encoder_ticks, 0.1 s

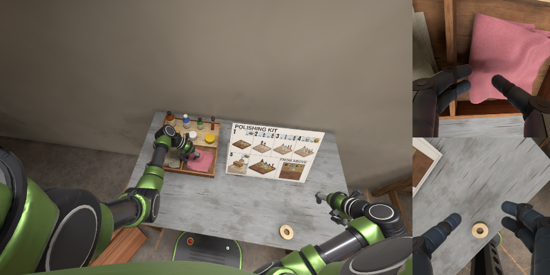R joints 54 -14 125 41 -105 88, 316 -430 219, 11 -16 -98, -69 -73 4, 53, tips 0 -36 146, 12 35 147, -12 35 147. L joints 6 12 67 48 -86 78, 521 165 52, 0 -13 -99, 1 -99 13, 26, tips 0 23 146, 12 -20 147, -12 -21 147. Torso joints 786. Base. Camera 101 10 977, 52 8 -85, 16 -99 0
2667,1884,3473,2510,857,3046,53,0,-36,146,12,35,147,-12,35,147,2113,2183,2808,2589,1068,2939,26,0,23,146,12,-20,147,-12,-21,147,786,0,0,2048

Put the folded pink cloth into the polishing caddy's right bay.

2667,1884,3473,2511,857,3046,53,0,-36,146,12,35,147,-12,35,147,2115,2174,2845,2570,1051,2958,24,0,21,146,12,-21,147,-12,-20,147,786,0,0,2048
